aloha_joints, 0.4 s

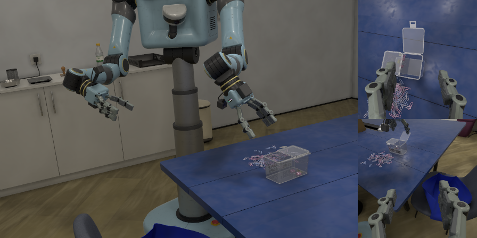R joints 32 -5 65 -122 82 -78, 584 2 216, 16 88 -44, 98 -18 -1, 70. L joints 35 10 66 -26 -90 46, 582 459 167, 11 57 -82, 82 -52 -25, 70. Torso joints 532. Camera 1722 669 548, -89 -37 -28, -36 93 -9
[0.618, 0.175, 1.149, -0.447, -1.575, 0.801, 0.67, 0.567, -0.080, 1.134, -2.122, 1.432, -1.357, 0.68, 0.532]

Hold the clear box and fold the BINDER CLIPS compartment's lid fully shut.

[0.623, 0.168, 1.177, -0.457, -1.609, 0.789, 0.67, 0.567, -0.080, 1.135, -2.122, 1.432, -1.356, 0.68, 0.532]
